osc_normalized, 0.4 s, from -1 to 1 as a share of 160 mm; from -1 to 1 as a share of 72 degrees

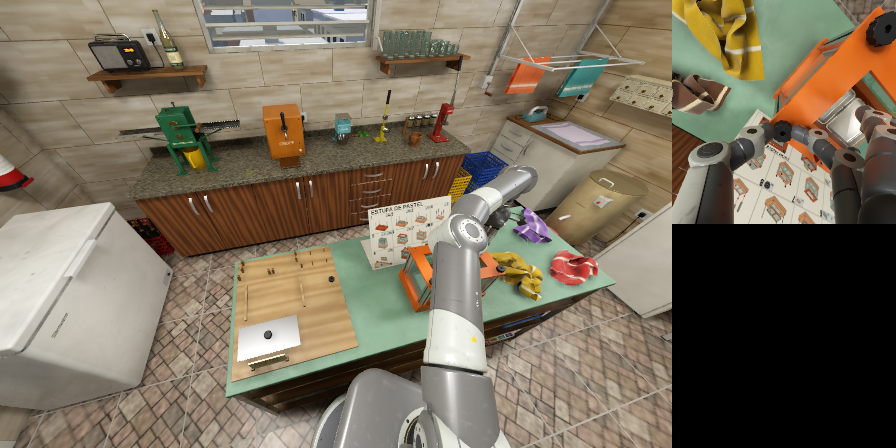R 783 -154 240, -2 1 -100, -94 34 2, 18, tips 0 -23 175, 30 95 176, 0 18 177, -30 94 176. Base. Camera 17 185 935, 66 24 -72, 34 -94 0

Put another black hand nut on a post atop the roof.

[0.001, -0.002, 0.005, 0.001, -0.003, -0.120, 0.96, 0.000, 0.000, 0.000, 0.000, 0.000, 0.000, 0.000, 0.000, 0.000, 0.000, 0.000, 0.000, 0.000, 0.000, 0.000]
